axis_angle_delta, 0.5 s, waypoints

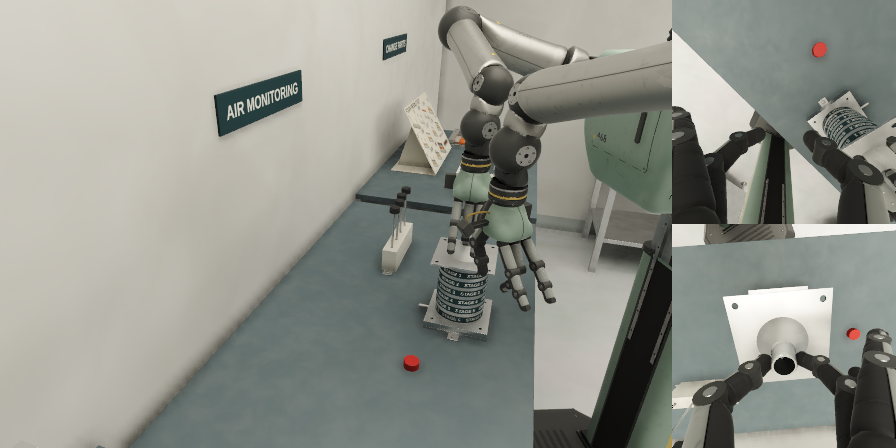R 414 -4 220, 1 4 -100, 39 92 4, 23, tips 0 -21 144, 23 89 140, 0 19 147, -23 79 145. L 422 191 236, -1 -1 -100, 37 -93 1, 40, tips 0 30 145, 23 -98 134, 0 -27 146, -23 -103 129. Base. Camera 721 896 681, -2 -90 -43, -100 3 -1

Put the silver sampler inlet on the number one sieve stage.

right position: 0.1 -0.3 2.9; rotation: 0.05 -0.09 0.99 2.0; gripper: 4.8; thumb: 0.0 -1.5 0.1; index: 0.0 0.9 -0.7; middle: 0.0 1.3 -0.1; ring: 0.0 1.4 -0.8
left position: 0.0 0.0 0.0; rotation: 1.00 -0.05 -0.04 0.1; thumb: 0.0 0.0 0.0; index: 0.0 -0.4 -0.4; middle: 0.0 -0.1 0.0; ring: 0.0 0.0 0.0
